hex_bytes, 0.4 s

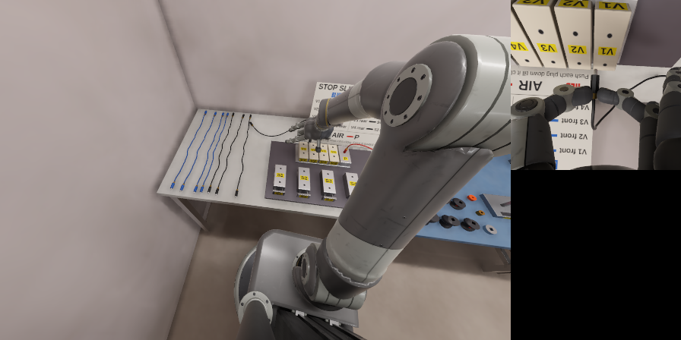R 267 604 578, 7 89 46, -99 1 14, 5, tips 0 -16 159, 30 106 172, 0 12 161, -30 96 176. Base. Head 13 57. Camera 1547, 0 84 54, 100 0 0

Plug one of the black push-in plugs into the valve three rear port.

70268487871B76C73FFFF80080080080080080080080D80C800800800800800800800800
